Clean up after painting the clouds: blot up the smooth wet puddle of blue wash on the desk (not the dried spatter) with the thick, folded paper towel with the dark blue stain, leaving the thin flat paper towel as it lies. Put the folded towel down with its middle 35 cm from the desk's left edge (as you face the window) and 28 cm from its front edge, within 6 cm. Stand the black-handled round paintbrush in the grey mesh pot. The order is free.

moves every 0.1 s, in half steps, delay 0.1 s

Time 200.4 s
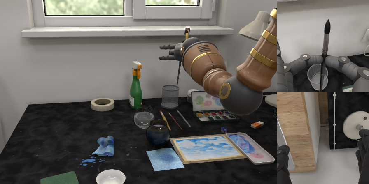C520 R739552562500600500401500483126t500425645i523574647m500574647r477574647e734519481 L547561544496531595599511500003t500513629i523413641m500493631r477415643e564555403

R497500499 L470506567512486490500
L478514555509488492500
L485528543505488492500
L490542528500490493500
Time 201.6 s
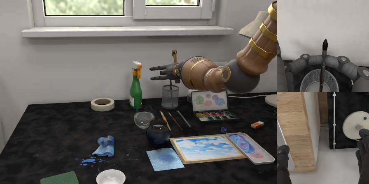C520 R739552562500600500401500483126t500425645i523574647m500574647r477574647e734519481 L539588561483533593598498519002t500512629i523413641m500493631r477415643e571550426

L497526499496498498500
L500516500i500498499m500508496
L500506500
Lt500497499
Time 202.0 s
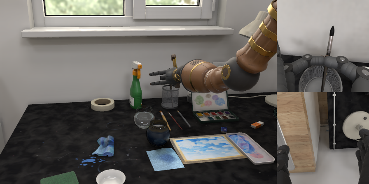C520 R738552562500600500401500483126t500425645i523574647m500574647r477574647e734519481 L538593561482536592598498520000t500510627i523413641m500497629r477415643e572549428

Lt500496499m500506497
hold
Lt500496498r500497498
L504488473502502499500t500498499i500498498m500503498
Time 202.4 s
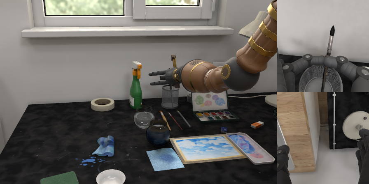C520 R738552562500600500401500483126t500425645i523574647m500574647r477574647e734519481 L538593561482536592598498520000t500510628i523411640m500497629r477415643e572549428

R501498497 L509472437503506501500t500505500i500494496m500494500r500490493
L512462411503508501500t500510501i500488491m500486501r500483488
L511450407504508499500t500511501i500487490m500485501r500485489
L511450414502506499500i500493494
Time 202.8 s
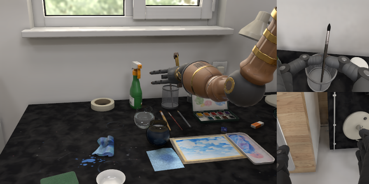C520 R739552562500600500401500483126t500425645i523574647m500574647r477574647e734519480 L540587548486534593599497516008t500515628i523404635m500489630r477407637e570555414

L515458431500504500500i500496496r500496496
L515466450500504500500t500502500i500498498m500498500r500496496
L513474465i500496496
L509484477i500496496
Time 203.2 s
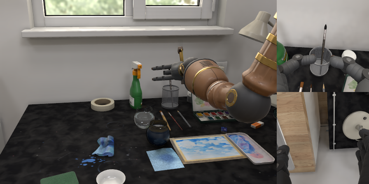C520 R738552562500600500401500483126t500425645i523574647m500574647r477574647e733519481 L543578534489534593599497513022t500521629i523401632m500481631r477400631e566557396

L505494490
R502500499 L503498498
hold
hold
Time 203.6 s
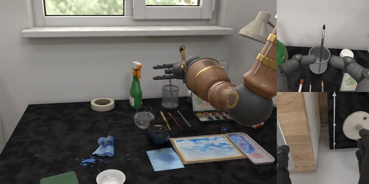C520 R739552562500600500401500483126t500425645i523574647m500574647r477574647e734519481 L544577532489534593599497513023t500521629i523401633m500481631r477398629e566557393

hold
hold
hold
hold
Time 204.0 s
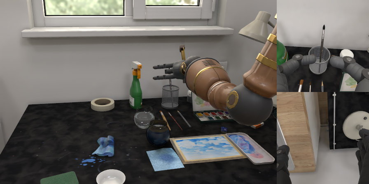C520 R738552563500600500401500483126t500425645i523574647m500574647r477574647e734519481 L544577532489534593599497513023t500521629i523401633m500481631r477398629e566557393

R501496497 L499498498
R502498499 L501500502
L502500503
hold
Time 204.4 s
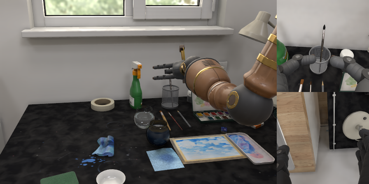C520 R738552562500600500401500483126t500425645i523574647m500574647r477574647e734519481 L544577532489534593599497513023t500521629i523401633m500481631r477398629e566557393

hold
R501498497
hold
hold
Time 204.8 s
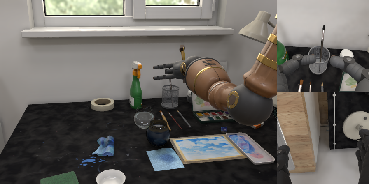C520 R739552562500600500401500483126t500425645i523574647m500574647r477574647e734519481 L544577532489534593599497513023t500521629i523401633m500481631r477398629e566557393

R498500501
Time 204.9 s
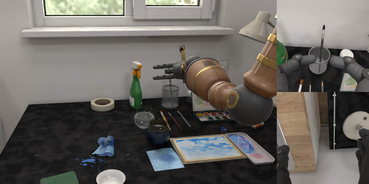C520 R739552562500600500401500483126t500425645i523574647m500574647r477574647e734519480 L544577532489534593599497513023t500521629i523401633m500481631r477398629e566557393

hold
L499498498
hold
R499498498 L499498498
R497500502 L497500499500500500500
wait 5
L503500501
hold
hold
R500498500
done
